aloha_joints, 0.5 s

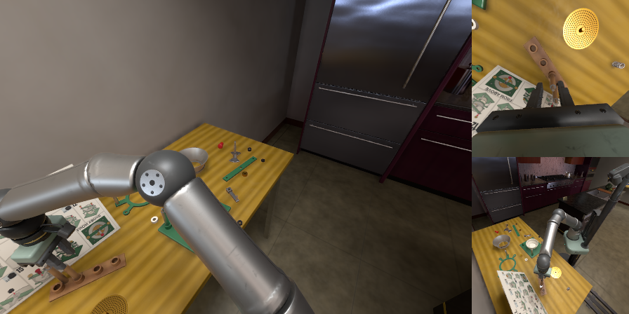R joints -30 51 47 74 -37 71 1, 393 513 137, -1 -1 -100, -97 24 0, 30. Torso joints 540. Base. Camera 15 128 703, 75 -21 -62, -26 -96 0
[-0.515, 0.887, 0.822, 1.284, -0.641, 1.245, 0.025, 0.27, 0.540, 0.000, 0.000, 0.000]

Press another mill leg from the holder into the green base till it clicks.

[-0.557, 0.917, 0.814, 1.218, -0.649, 1.266, 0.028, 0.27, 0.539, 0.000, 0.000, 0.000]
